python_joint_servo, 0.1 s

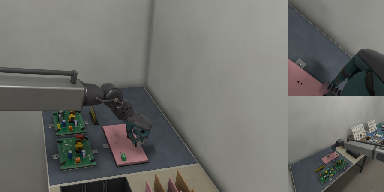R joints -8 80 263 -7 -44 11, 886 126 69, 0 0 -100, 100 2 0, 0, tips 15 35 122, 16 60 122, 7 31 72, -8 28 65, -17 31 57. Torso joints 693. Base. Camera 564 -830 758, 29 84 -45, 95 -29 8
arm.servo_j([-0.148, 1.404, 0.263, -0.113, -0.762, 0.187])
arm.gripper.move(0.000)
arm.move_thumb(0.015, 0.035, 0.122)
arm.move_index(0.016, 0.060, 0.122)
arm.move_middle(0.007, 0.031, 0.072)
arm.move_ring(-0.008, 0.028, 0.065)
arm.move_little(-0.017, 0.031, 0.057)
torso.move(0.693)
base.move(0.000, 0.000, 0.000)

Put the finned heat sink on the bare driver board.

arm.servo_j([-0.157, 1.433, 0.244, -0.118, -0.801, 0.194])
arm.move_thumb(0.017, 0.049, 0.116)
arm.move_index(0.018, 0.047, 0.118)
arm.move_middle(0.007, 0.032, 0.070)
arm.move_ring(-0.008, 0.029, 0.064)
arm.move_little(-0.017, 0.032, 0.057)
